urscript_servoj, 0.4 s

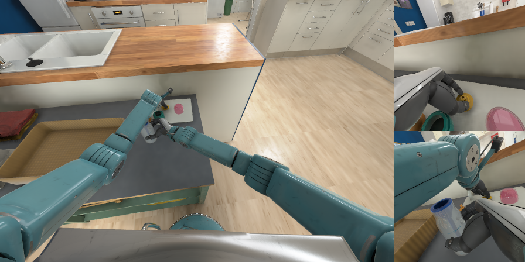R joints 52 -5 -70 60 30 -14 80, 522 233 61, -12 88 -45, 99 13 -1, 50, tips 16 13 124, 22 78 125, 5 79 125. L joints 53 8 -26 58 -5 -57 82, 725 202 38, 35 -32 -88, -67 -74 0, 9, tips 15 -30 125, 15 -64 126, 6 -43 74. Torso joints 237. Base. Camera 170 1 561, 58 1 -81, 2 -100 0
servoj([0.9004, -0.0929, -1.2175, 1.0397, 0.5292, -0.2490, 1.4006]) # right
rq_move(122) # right
set_thumb([0.016, 0.013, 0.124]) # right
set_index([0.022, 0.078, 0.125]) # right
set_middle([0.005, 0.079, 0.125]) # right
servoj([0.9170, 0.1351, -0.4561, 1.0097, -0.0873, -0.9957, 1.4331]) # left
rq_move(231) # left
set_thumb([0.015, -0.030, 0.125]) # left
set_index([0.015, -0.064, 0.126]) # left
set_middle([0.006, -0.043, 0.074]) # left
set_torso([0.237])
set_base([0.000, 0.000, 0.0000])

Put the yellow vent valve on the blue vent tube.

servoj([0.9021, -0.0935, -1.2201, 1.0360, 0.5336, -0.2492, 1.4010]) # right
rq_move(162) # right
set_thumb([0.020, 0.060, 0.108]) # right
set_index([0.020, 0.046, 0.116]) # right
set_middle([0.005, 0.061, 0.120]) # right
servoj([0.9176, 0.1349, -0.4560, 1.0083, -0.0870, -0.9951, 1.4329]) # left
rq_move(252) # left
set_thumb([0.015, -0.034, 0.125]) # left
set_index([0.016, -0.056, 0.125]) # left
